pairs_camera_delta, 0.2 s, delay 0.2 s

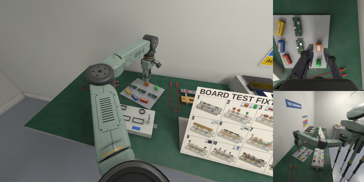R 75 -89 763, 0 73 68, 58 -56 59, 32. Base. Head -3 43. Camera 533, 0 -73 -68

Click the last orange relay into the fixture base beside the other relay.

position x=+0 y=+10 z=+11 rotation rx=+0.3 ry=+0.0 rz=-0.1 | base forward=+0 left=+0 turn_left=+0.0
